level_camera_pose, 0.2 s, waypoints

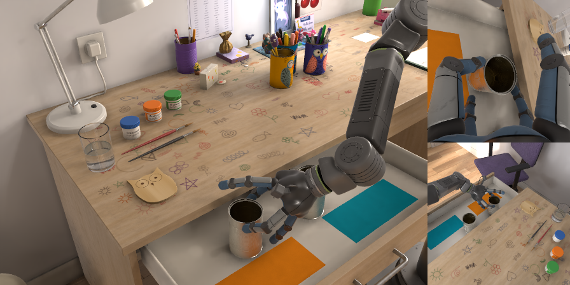R 56 629 659, -79 60 11, 14 0 99, 68, tips 0 -42 146, 90 0 145, 0 42 146, -91 0 145. Camera 625, -2 56 83, 100 3 0
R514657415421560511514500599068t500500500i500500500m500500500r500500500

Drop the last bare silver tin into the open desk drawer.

R514658415421560511514500599053t500512497m500483495
